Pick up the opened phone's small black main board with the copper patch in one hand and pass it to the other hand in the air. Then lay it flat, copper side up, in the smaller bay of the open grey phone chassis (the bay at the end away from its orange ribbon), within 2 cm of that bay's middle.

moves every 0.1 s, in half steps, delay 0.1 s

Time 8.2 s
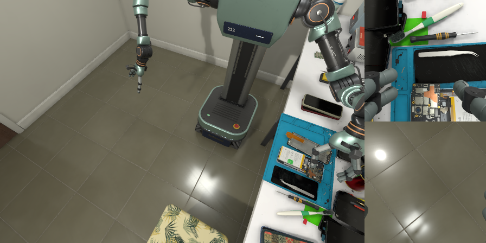C557 R416710464457589488457491590126t500425646i512574647m488574647e449594518 L618654299481588457416508554062t500541645i512461646m488461646e664644382

hold
hold
L502498501
hold
L500510500
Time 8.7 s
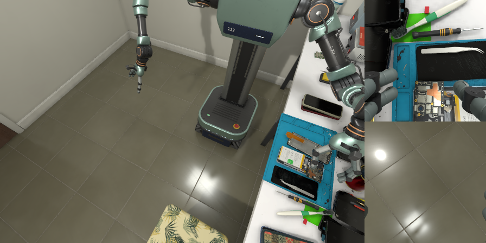C557 R416710464457589488457491590126t500425646i512574647m488574647e449594518 L618656299482588457416509553062t500541645i512461646m488461646e666644383

L496528499
L495546496498500499500
L495558496
L499556497499500497500
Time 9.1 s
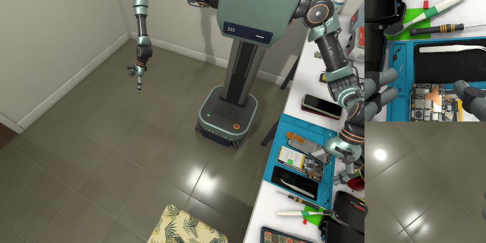C557 R416710464457589488457491590126t500425646i512574647m488574647e449594518 L617663298482588456416509553062t500541645i512461646m488461646e665646384

L500542500
L499528502
L501520503
L502514501
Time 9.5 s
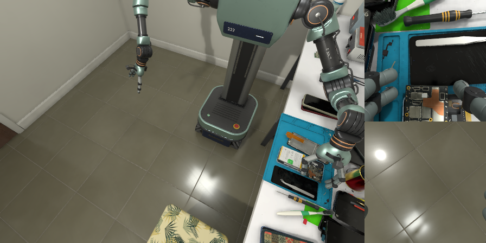C557 R416710464457589488457491590126t500425646i512574647m488574647e449594518 L617672298483588456416511553062t500541645i512461646m488461646e663650387

L502508501
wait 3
L502502501
Lt500496500i500504500m500504500
Lt500488500i500512500m500512500
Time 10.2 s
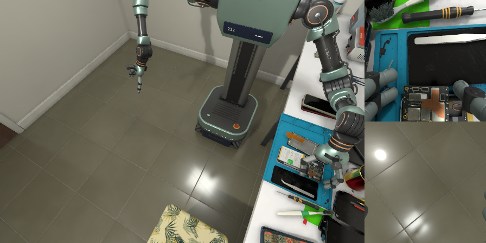C557 R416710464457589488457491590126t500425646i512574647m488574647e449594518 L617673298483588456416510553062t500540645i512461646m488461646e664651388

hold
L503502499501500498500t500498500i500501500m500501500
Lt500496499i500502499m500503499
Lt500492498i500504499m500507499
